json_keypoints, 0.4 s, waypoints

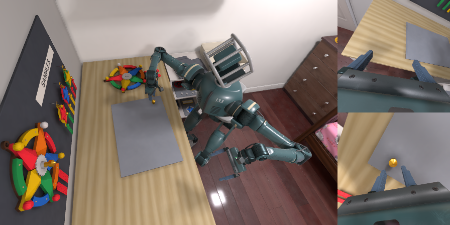R 290 -356 78, 0 0 -100, 92 38 0, 42. L 413 294 213, 63 -45 -64, -49 -86 12, 110. Base. Camera 834 329 1077, -43 -40 -81, -73 68 5
{"right": {"points": [290.8, -355.8, 198.1, 261.7, -367.4, 78.2, 318.7, -343.9, 78.0]}, "left": {"points": [338.1, 347.4, 290.2, 381.3, 237.7, 221.4, 444.8, 350.0, 205.2]}, "base": [0.0, 0.0, 0.000]}

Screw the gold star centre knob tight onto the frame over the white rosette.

{"right": {"points": [287.4, -345.2, 191.9, 257.6, -356.2, 72.1, 314.5, -332.5, 71.7]}, "left": {"points": [338.2, 347.3, 290.1, 381.4, 237.6, 221.4, 444.9, 349.9, 205.1]}, "base": [0.0, 0.1, 0.000]}
